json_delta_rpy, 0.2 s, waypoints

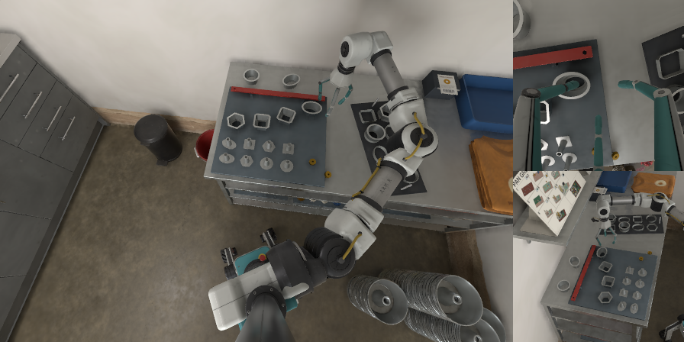R 572 -572 98, -2 -1 -100, -93 -37 2, 89, tips 0 -51 200, 45 25 200, -44 25 200. Base. Camera 116 -34 914, 33 -13 -93, -38 -92 -1

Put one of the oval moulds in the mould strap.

{"arm": {"position": {"x": 45.5, "y": 41.5, "z": -3.7}, "rotation": {"roll": 0.3, "pitch": -0.6, "yaw": 6.5}, "thumb": {"thumb_x": 0.0, "thumb_y": -0.2, "thumb_z": 0.0}, "index": {"index_x": 0.3, "index_y": 0.1, "index_z": 0.0}, "middle": {"middle_x": -0.3, "middle_y": 0.3, "middle_z": 0.0}}}
